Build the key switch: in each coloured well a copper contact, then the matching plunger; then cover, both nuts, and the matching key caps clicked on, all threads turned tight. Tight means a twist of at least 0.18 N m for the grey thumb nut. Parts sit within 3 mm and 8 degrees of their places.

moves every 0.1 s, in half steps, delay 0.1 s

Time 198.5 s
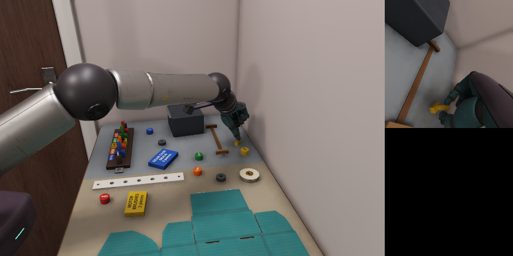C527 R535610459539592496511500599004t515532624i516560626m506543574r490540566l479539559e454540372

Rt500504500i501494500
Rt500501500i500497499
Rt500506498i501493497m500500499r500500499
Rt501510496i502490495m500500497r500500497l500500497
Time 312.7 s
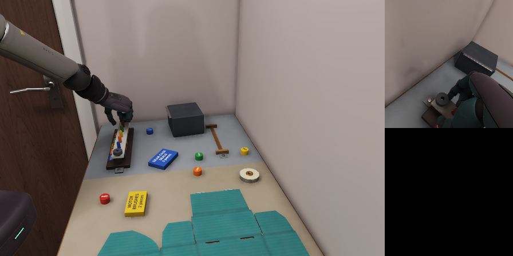C527 R437605480488595527591500542018t515524624i515571626m506544574r490540566l479539560e388502389

R547500527i500498500
R517500528i500501500
R491498529i500502500
R482498533
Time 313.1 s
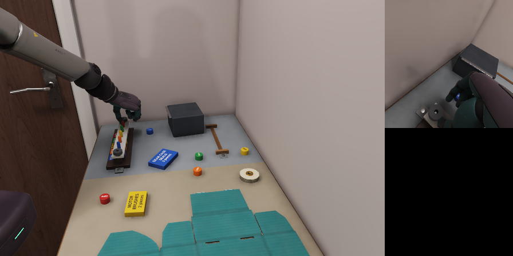C527 R443605483487596527591500542019t513522624i515569625m506544574r490540566l479539560e393504391

R484500541
R483500540t509504500
R459500520t513508500
R442500492t512513500
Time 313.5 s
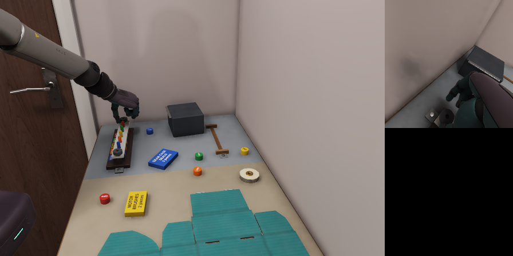C527 R440605489487596527591501542025t512516625i515569625m506544574r490540566l479539560e393506394

R452498470t504507499
R482496464t498500500
R509498464t496498500
R517500464
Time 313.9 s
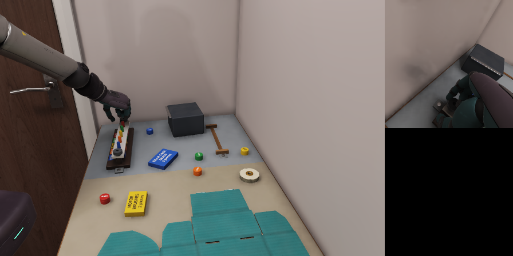C527 R434605486488595528591500542017t517526624i516572626m506544574r490540566l479539560e387504393

R516500454
R512500457t499499500i499493499
R533500483i500492499
R557500510i500493499
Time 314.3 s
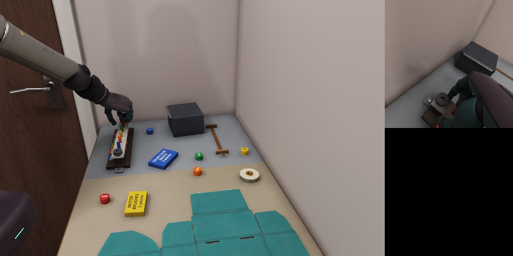C527 R437605481488595527591500542019t515524624i515573626m506544574r490540566l479539560e388502390

R547500527i500498500
R516500530i500501500
R490498531i500502500
R482498533t502501500
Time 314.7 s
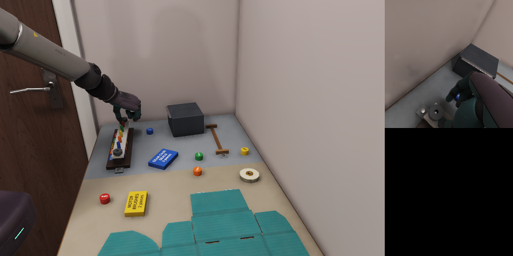C527 R443605484487595527591500542018t512522624i515569625m506544574r490540566l479539560e393504391

R485500540
R483500540t509503501e502516523
R459500520t513507501
R439500493t513513500
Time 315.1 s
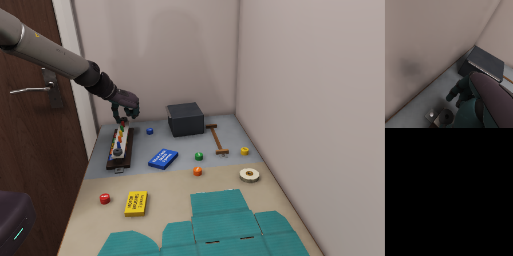C527 R440605489487596527591501542026t511516625i515569625m506544574r490540566l479539560e393506394

R452498470t505508499
R482496464t498501500
R509498464t496498500
R517500464
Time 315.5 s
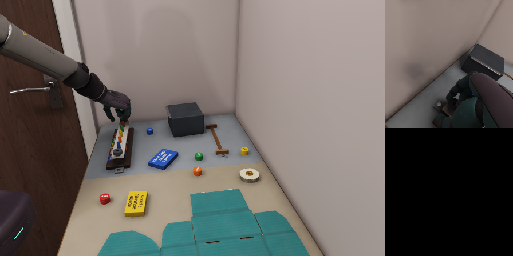C527 R434605486488595528591500542017t518526624i516572625m506544574r490540566l479539560e388504393

R515500456i499496500
R507500454i499493500
R499500466i500492499
Ri501493499
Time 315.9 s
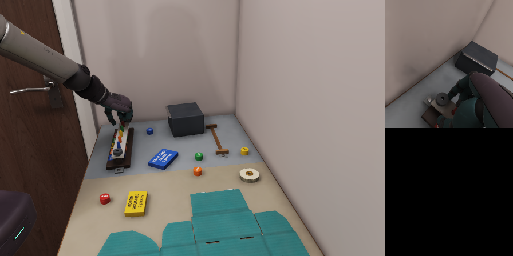C527 R437605480488595527591500542018t515524624i514572626m506544574r490540566l479539560e388502389

R499500493i501497499
Ri500501500
hold
hold
R533498514
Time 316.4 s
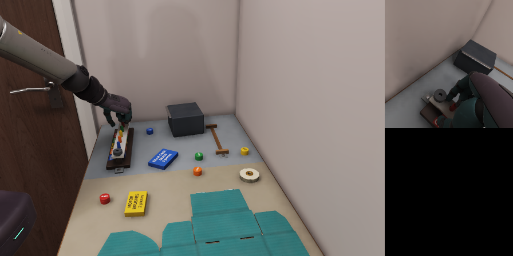C527 R436605479488595527591500542017t515524624i515569625m506544574r490540566l479539560e388501388

R560498527
R551498533
R517500533
R490498531
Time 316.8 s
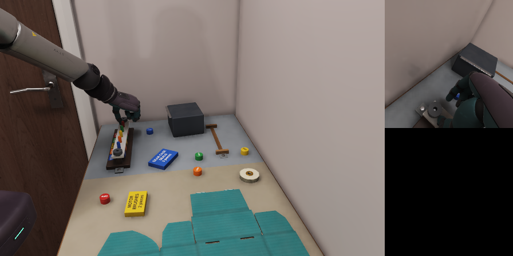C527 R444605483487595527591500542018t515523624i515569625m506544574r490540566l479539560e393503391

R482498533
R483500540t505502500
R482500542t509503500
R459502520t513507500
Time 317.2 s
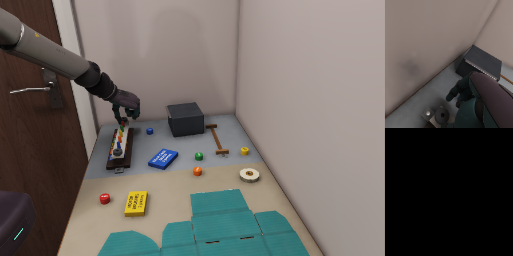C527 R442605486487596526591500542023t505518624i515569625m506544574r490540566l479539560e393505393

R441500494t513512500
R452498470t505507499
R482496464t498501500
R509498464t496498500
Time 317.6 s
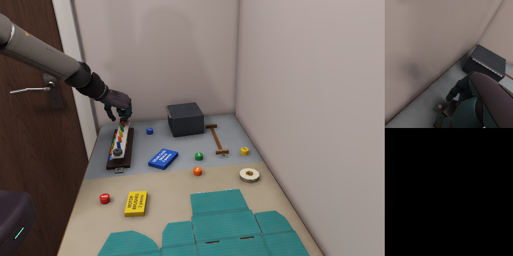C527 R434605487488595527591500542015t519526624i515570625m506544574r490540566l479539560e388504394

R516500463
R514500453
R512500457i499493499
R533500483i500492499
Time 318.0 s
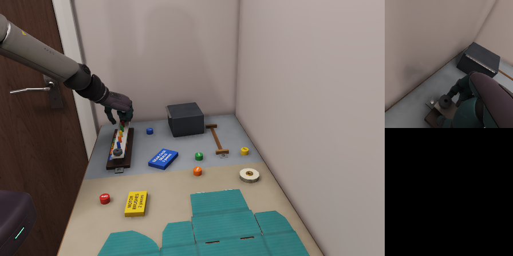C527 R437605482488595527591500542020t516524624i515575626m506544574r490540566l479539560e388503390

R556500512i500493499
R547500527i500498500
R517500528i500501500
R491498529
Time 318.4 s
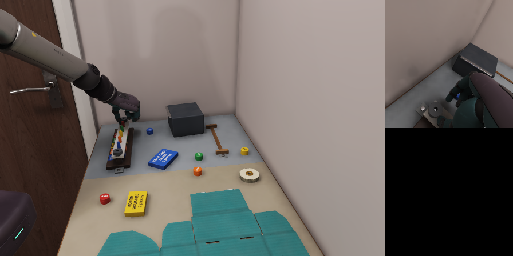C527 R443605483487595527591500542018t515523624i515568625m506544574r490540566l479539560e393503391

R482498533t501502500
R484500541i500501500
R484500541t508504501
R462502519t512508500
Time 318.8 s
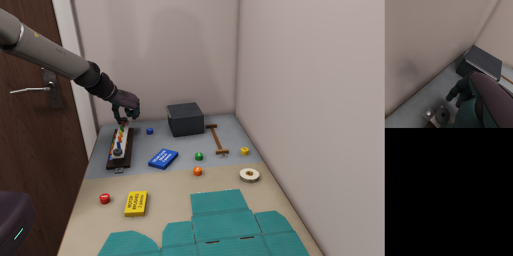C527 R441605487487596527591500542026t506516624i515569625m506544574r490540566l479539560e393505393

R442500492t511513500
R452496470
R482496464t499500500
R509498464t497498500
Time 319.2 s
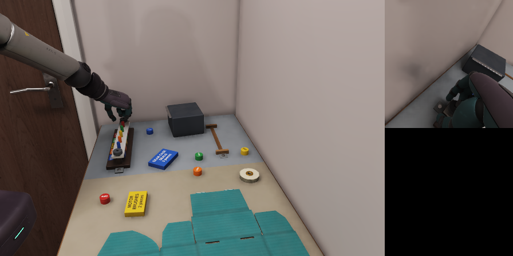C527 R434605487488595527591500542015t519527624i515570625m506544574r490540566l479539560e388504394

R516500463t497497500
R513500455i499496500
R510500456t499499500
R533500483i500492499
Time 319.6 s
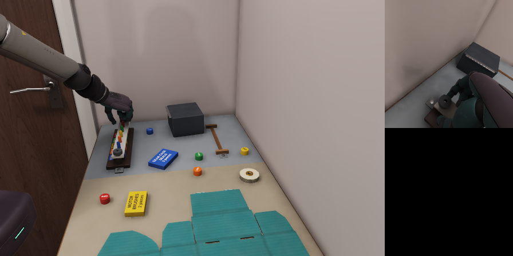C527 R437605482488595527591500542020t516524624i515575626m506544574r490540566l479539560e388503391

R557500510i500493499
R547500527i500497499
R516500530i500501500
R490498531
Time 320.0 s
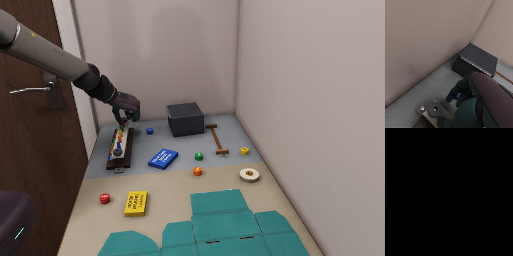C527 R443605483487595527591500542017t515523625i515568625m506544574r490540566l479539560e393503391

R482498533
R485500540t504502500
R484500541t509504500
R461502521t512508500e481504511
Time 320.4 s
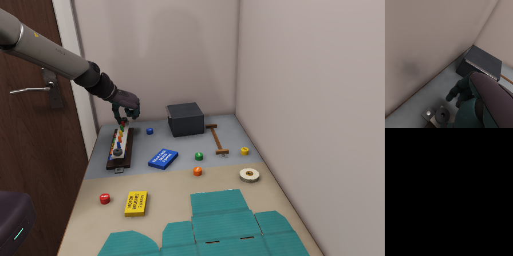C527 R442605487487596527591500542026t506516624i515569625m506544574r490540566l479539560e393505393

R441500494t511512499
R452498470t504507499
R482496464t499500500
R509498464t497498500
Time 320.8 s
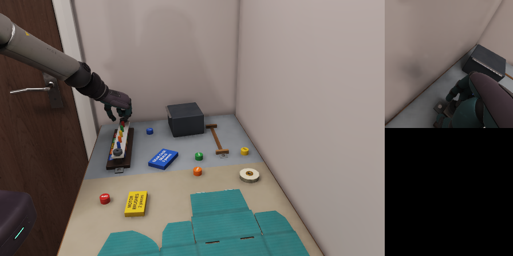C527 R434605487488595527591500542015t519526624i515569625m506544574r490540566l479539560e389504393

R517500461t497498501
R514500453
R512500457i499494499
R533500483i500492499
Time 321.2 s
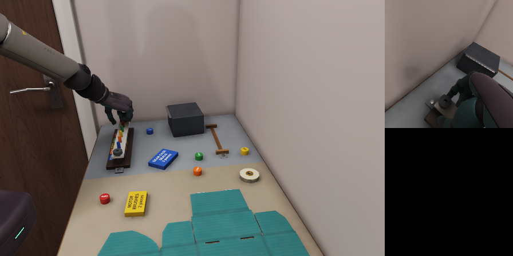C527 R437605481488595527591500542020t516524625i515575626m506544574r490540566l479539560e389502390

R556500512i500493499
R547500527i500498500
R516498530i500501500
R492500530
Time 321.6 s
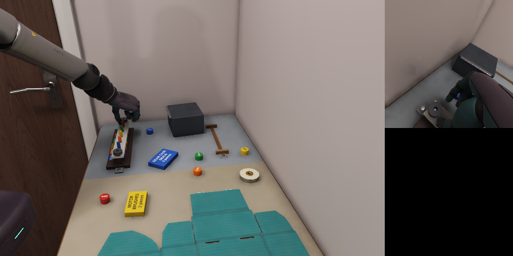C527 R443605483487595527591500542018t515522625i515568625m506544574r490540566l479539560e393503390

R482500532t501503499
R485500540t504503499i500501500
R483500540t508504499
R460502523t512508500
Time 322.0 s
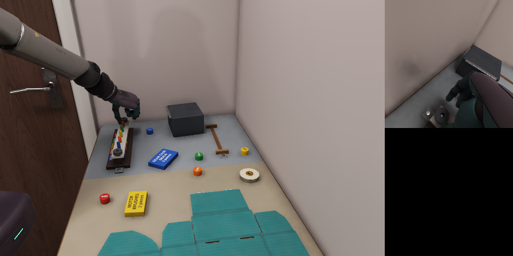C527 R442605487487596526591500542025t506516624i515569625m506544574r490540566l479539560e394505393

R440500495t513513500
R451498472
R482496464t499500500
R509498464t496497500
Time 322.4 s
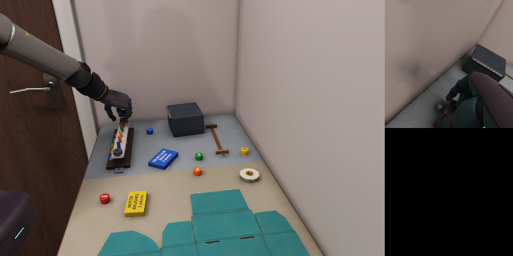C527 R434605487488595527591500542015t519527624i515570625m506544574r490540566l479539560e389504394

R518500462
R516500454i499496500
R512500457
R533498483i500492499
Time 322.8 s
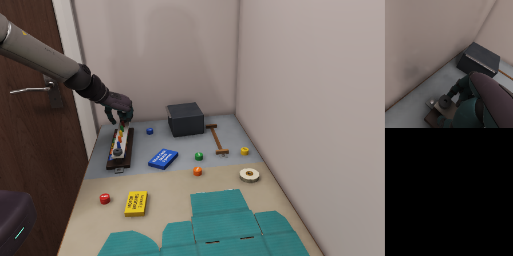C527 R437605481488595527591500542020t515524624i515574626m506544574r490540566l479539560e388503390

R555498511i500494499
R547500527i500498499
R516500530i500501500
R490498531
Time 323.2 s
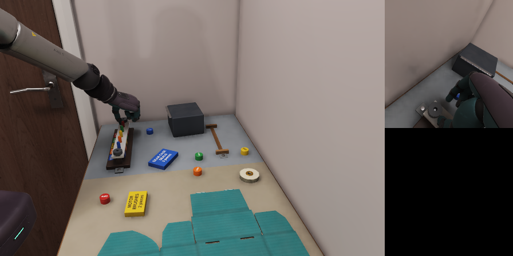C527 R443605483487595527591500542017t515523624i515568625m506544574r490540566l479539560e393503391

R482498533
R485500540t505502501i500501500
R484500541t509504501
R462500519t512508501
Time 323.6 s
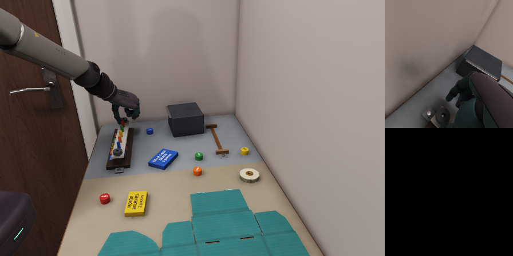C527 R441605487487596527591500542026t507515624i515569625m506544574r490540566l479539560e393505393

R442500492t510512499
R452498470t503507499
R482496464t498500499
R509498464
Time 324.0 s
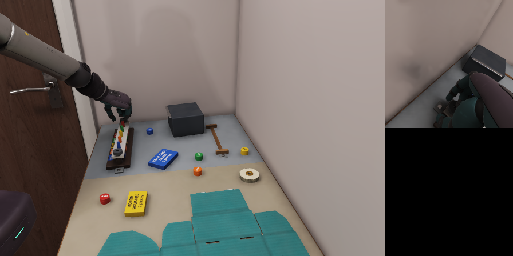C527 R435605488488595527591500542016t519526624i515570625m506544574r490540566l479539560e388504394

R516500463t497498500
R513500455
R507500454i499493499
R500500467i499492499
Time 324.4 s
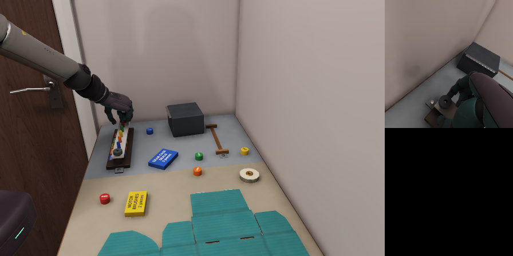C527 R437605482488595527591500542020t515524624i515575626m506544574r490540566l479539560e388503391

R498500481i500492499
Ri500496500
Ri500501500
hold
Ri500502500
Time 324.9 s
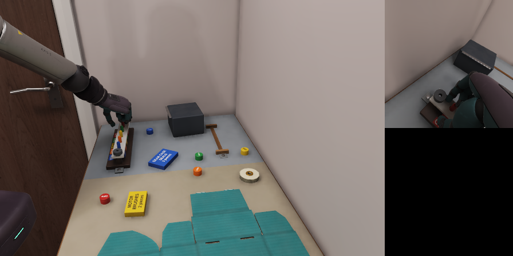C527 R436605479488595527591500542016t515524624i515568625m506544574r490540566l479539560e388501388

R507498503
R523498513
R525498526496488498500
R514496536489466495500
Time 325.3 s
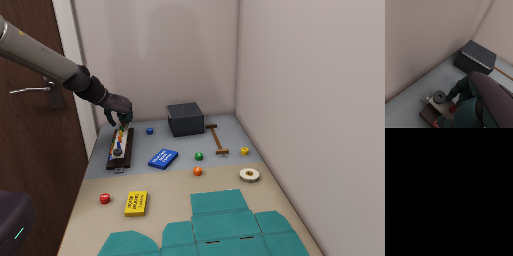C527 R438605479488595527591500542017t515524624i515569625m506544574r490540566l479539560e389502389

R501496534483448489500
R495494524481436484500
R496496513482432482500
R497496507483430481500
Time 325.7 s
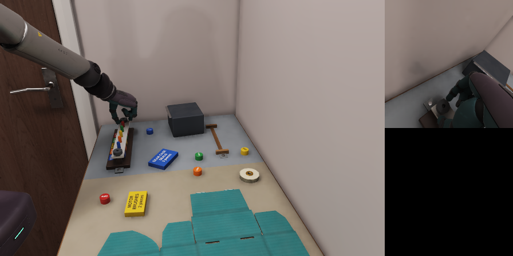C527 R439605484487598516579500562017t515524624i515569625m506544574r490540566l479539560e400504389

R496496505485430480500
R494496504486428478500
R495496502492440480500
R496496500501462485500
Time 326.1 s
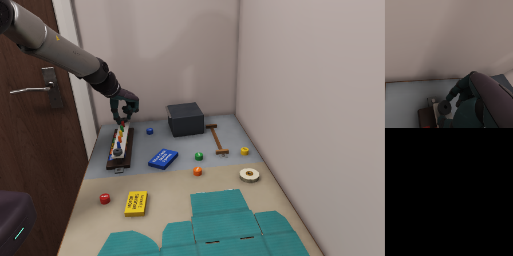C527 R439605485493600504553500585017t515524624i515569625m506544574r490540566l479539560e412506385

R495498497506482492500
hold
hold
hold
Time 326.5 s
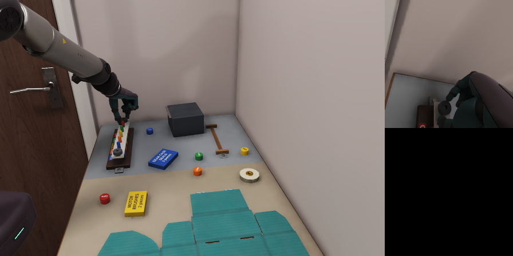C527 R439605485501600503534497594017t515524624i515569625m506544574r490540566l479539560e416507383

hold
Rt500504500i500496500
hold
Rt500504500i500496500
Rt500503500i500496500
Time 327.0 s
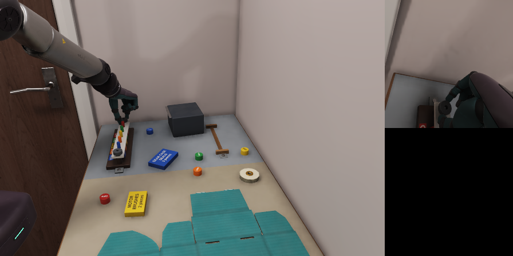C527 R438605485501600504534496594013t515527624i515567625m506544574r490540566l479539560e416507382

Rt500503500i500501500
Rt501510497i502490497m500500499r500500499l500500499
Rt502521493i504478492m500500497r500500497l501500497
Rt503530488i505469487
R498498499500502500500m500500497r500500497l501501497
R498498499500510500500m500500497r500500497l501501497
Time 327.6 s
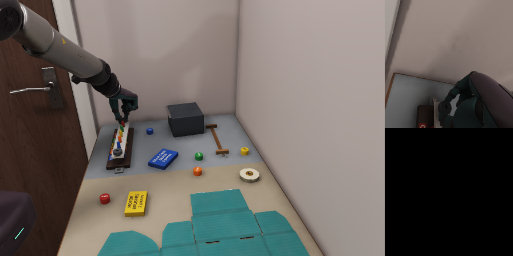C527 R439605485501600504534496594009t516530624i516564625m506544572r490540563l479539557e416507382

R498498499500522500500m500500497
R498498499501530498500m500500497r500500497l500500498
R498498499501534498500
R498498499501534498500t505530487m500500497r500501497l500500498e442494528
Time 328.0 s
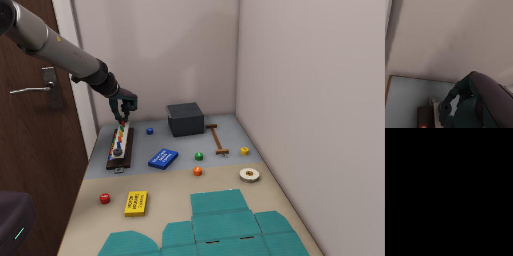C527 R438605485501600504542496591009t514530624i517564625m506544568r490540560l479540554e411506385

R499498497500536500500
R499498497500536500500t507530487m500500497l500501498
R500498500500536500500
R500498500501536498500m500501498r499501499l500501499
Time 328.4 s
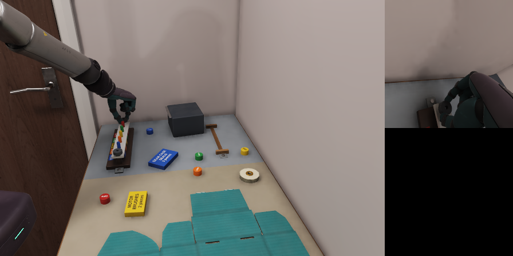C527 R438605485501600503557496582008t513530624i517564625m506544565r490541557l479540552e402505389

R500498500501536498500
R498498499501534498500
R500498500500534500500
R500498500500524500500
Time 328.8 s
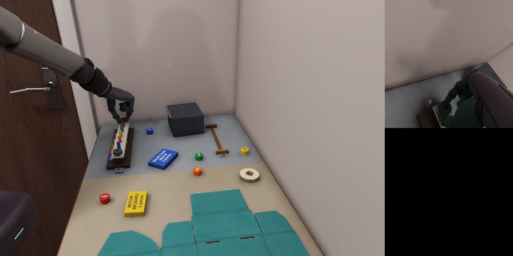C527 R438605485503600503574496567009t514530624i517564625m506545563r490542556l478541551e395505393

hold
Rt507530488r500501499l500501500
hold
hold
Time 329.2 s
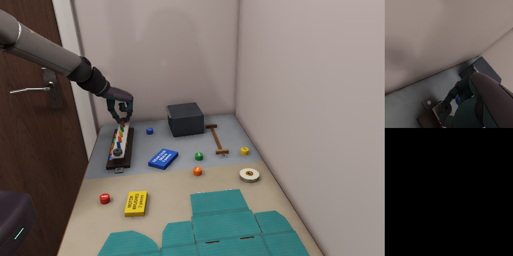C527 R438605485503600503581496559009t514530624i517563625m506545563r490542556l478541551e392506395

Rt505523492i503478492
Rt501508498i500492498
Rt499499500i499501500
R498498499t499497500i499503500
Rt500496500i501504500
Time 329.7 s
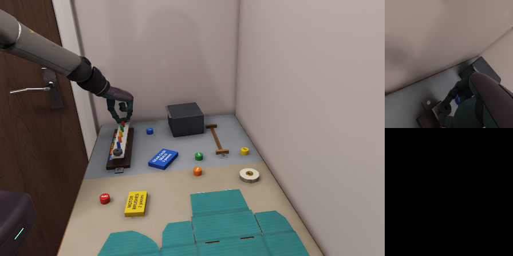C527 R438605485503600503581496559011t515529624i516564625m506545563r490543556l478542551e392506395

hold
Rt500497500i500501500m500500501r500499501l500499501
Rt500498500i499501500m500499505r500498504
R499498497500496500500t501499500i499501500m500498507l501499503
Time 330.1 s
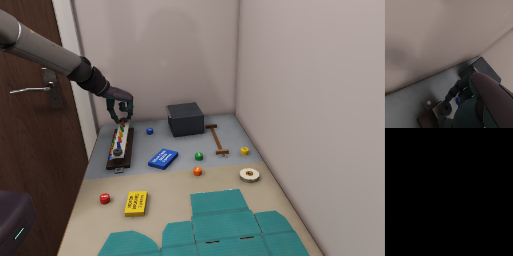C527 R438605485503600503581496559017t514524624i517568625m506545563r490543556l478542551e392506394

R499496497500478500500m500499507r500499507l501498506
R501496498500456500500i499501500m500500506l501499503
R501496498500440500500i499501500m500501503r500500504l500500502
R501498498500434500500m500500502r500500502l500500502
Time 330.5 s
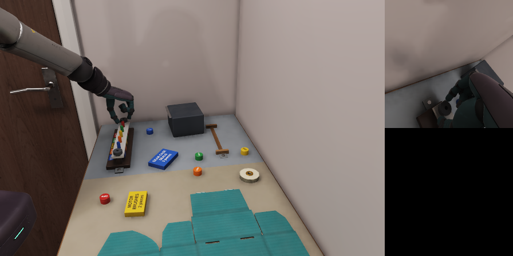C527 R438604485503600503574496567018t515523624i516569625m507543571r490540563l478540556e394505393

R499496497500430500500m500500502r500500502
R499496497502434501500
R501496498503452499500l501500501
R501498498503472499500
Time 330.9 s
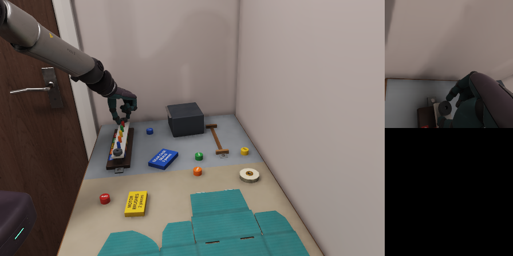C527 R438604485502600502549497587018t515523624i515570625m507543574r490540566l478540558e410505385

R498500499l501500501
hold
hold
hold
